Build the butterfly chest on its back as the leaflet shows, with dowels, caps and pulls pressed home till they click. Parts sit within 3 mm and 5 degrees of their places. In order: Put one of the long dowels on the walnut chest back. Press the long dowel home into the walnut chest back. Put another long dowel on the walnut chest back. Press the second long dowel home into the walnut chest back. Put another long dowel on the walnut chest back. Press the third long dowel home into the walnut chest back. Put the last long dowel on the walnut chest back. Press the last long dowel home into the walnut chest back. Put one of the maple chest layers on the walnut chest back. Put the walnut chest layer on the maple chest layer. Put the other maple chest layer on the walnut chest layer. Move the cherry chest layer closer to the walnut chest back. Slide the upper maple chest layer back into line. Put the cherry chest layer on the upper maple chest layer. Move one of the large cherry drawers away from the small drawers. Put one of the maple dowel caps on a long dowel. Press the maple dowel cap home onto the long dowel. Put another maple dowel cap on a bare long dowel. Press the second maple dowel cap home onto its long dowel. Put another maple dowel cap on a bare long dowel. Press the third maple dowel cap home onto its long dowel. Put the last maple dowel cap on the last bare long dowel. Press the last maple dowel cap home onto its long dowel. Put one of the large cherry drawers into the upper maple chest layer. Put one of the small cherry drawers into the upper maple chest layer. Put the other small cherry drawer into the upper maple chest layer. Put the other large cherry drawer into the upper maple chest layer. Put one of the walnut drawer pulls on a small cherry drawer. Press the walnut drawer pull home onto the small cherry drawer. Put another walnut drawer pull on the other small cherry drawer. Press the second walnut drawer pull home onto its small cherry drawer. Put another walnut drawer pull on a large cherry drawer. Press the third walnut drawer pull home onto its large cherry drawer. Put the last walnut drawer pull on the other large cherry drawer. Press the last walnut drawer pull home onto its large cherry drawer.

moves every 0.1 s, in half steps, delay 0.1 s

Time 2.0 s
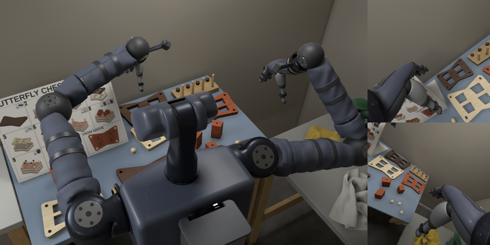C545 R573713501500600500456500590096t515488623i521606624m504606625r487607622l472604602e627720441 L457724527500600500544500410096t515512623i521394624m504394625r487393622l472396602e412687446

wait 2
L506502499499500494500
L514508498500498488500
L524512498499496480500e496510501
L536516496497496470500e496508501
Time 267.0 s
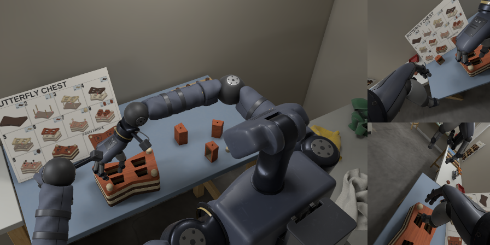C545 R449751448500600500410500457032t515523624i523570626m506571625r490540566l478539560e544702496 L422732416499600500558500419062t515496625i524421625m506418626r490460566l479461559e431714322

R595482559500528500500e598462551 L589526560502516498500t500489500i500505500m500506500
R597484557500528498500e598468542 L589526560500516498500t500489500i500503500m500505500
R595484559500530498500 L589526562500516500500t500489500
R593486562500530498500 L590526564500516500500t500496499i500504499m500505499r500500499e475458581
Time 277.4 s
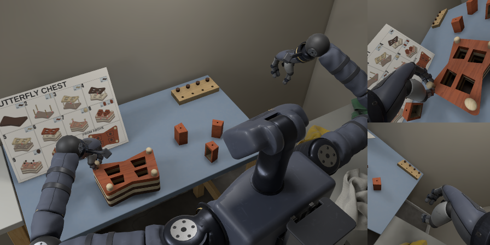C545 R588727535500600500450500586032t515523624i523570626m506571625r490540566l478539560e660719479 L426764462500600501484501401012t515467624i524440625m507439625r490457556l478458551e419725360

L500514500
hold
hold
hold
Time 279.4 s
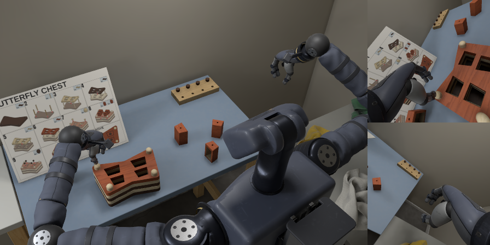C545 R588727535500600500450500586032t515523624i523570626m506571625r490540566l478539560e660719479 L428762469500600500484500401032t515476624i524430625m507430625r490460563l478461559e419725367

L500526498r500500502
L498530500r500500502
Lt501502501
Lt501502502
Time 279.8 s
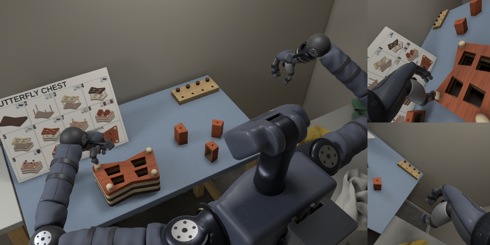C545 R589727535499600500450500586032t515523624i523570626m506571625r490540566l478539560e660719479 L428762469499600500484500401031t514476623i524430625m507430625r490460566l478461559e419725368

L496530499
hold
Lt501503502
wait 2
Lt502504501
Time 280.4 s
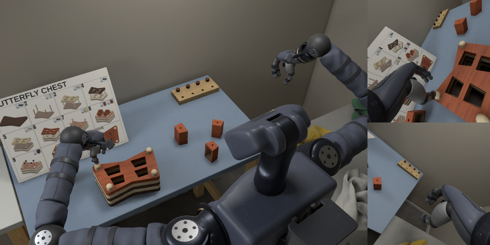C545 R589727535499600500450500587032t515523624i523570626m506571625r490540566l478539560e660719479 L428762470499600500484500401031t515476625i524430625m507430625r490460566l478461559e419725368

L498528498t502507501i499497500m500497500
L497504496t502517500i499488500m500489500
L493478497500502498500t502525499i500484500m500484500
L479460495504510499500t502524499i500488500e499484496
L464458494504520499500t499506499e499480504
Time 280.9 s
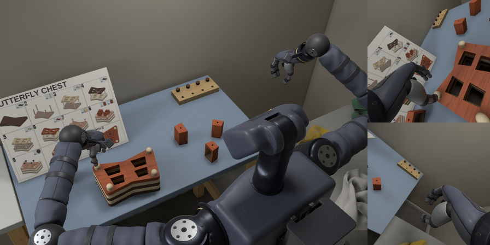C545 R588727535500600500450500586032t515523624i523570626m506571625r490540566l478539560e660719479 L427759469500600499483499402063t516494625i524417626m507417625r490460566l478461559e419723368

L440474490502528500500t499496500e500492510
L417494489500534500500
L405508489500536500500t499496500
L405516487500536500500
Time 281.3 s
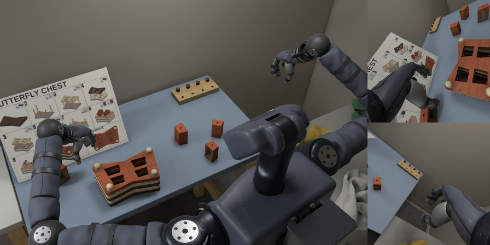C545 R588727535500600500450500587032t515523624i523570626m506571625r490540566l478539560e660719479 L412755467500600500462500408066t516494624i524414626m507413625r490460566l478461559e419723373

L411522486500536502500
L419530487500536502500
L438538492498530502500
L461540496498522502500
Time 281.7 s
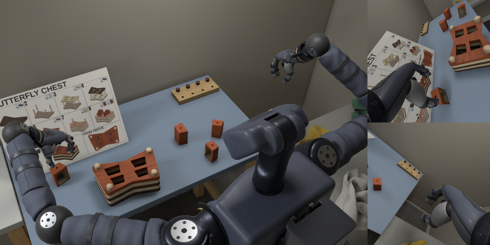C545 R588727535500600500450500587032t515523624i523570626m506571625r490540566l478539560e660719479 L394760465501600500439501421065t515493624i524414626m507413625r490460566l478461559e422724387

L481526497500512502500
hold
hold
hold
